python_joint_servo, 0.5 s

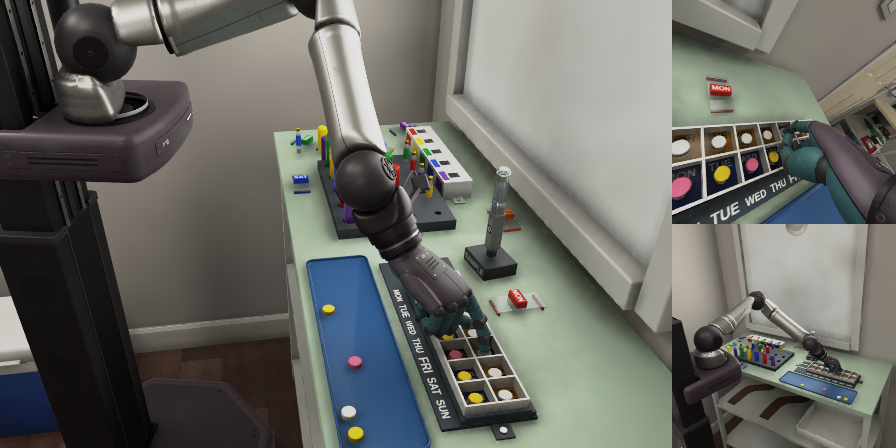R joints -15 78 -58 95 122 37 -73, 581 -243 27, 0 0 -100, 85 -52 0, 0, tips 32 78 95, 28 111 121, 5 40 64, -10 38 59, -22 37 54. Torso joints 796. Base. Camera 494 -868 571, -7 86 -51, 100 8 -1
arm.servo_j([-0.257, 1.367, -1.011, 1.658, 2.136, 0.638, -1.272])
arm.gripper.move(0.000)
arm.move_thumb(0.032, 0.078, 0.095)
arm.move_index(0.028, 0.111, 0.121)
arm.move_middle(0.005, 0.040, 0.064)
arm.move_ring(-0.010, 0.038, 0.059)
arm.move_little(-0.022, 0.037, 0.054)
torso.move(0.796)
base.move(0.000, 0.000, 0.000)

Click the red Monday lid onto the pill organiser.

arm.servo_j([-0.172, 1.324, -1.051, 1.577, 1.982, 0.672, -1.182])
arm.move_index(0.028, 0.110, 0.121)
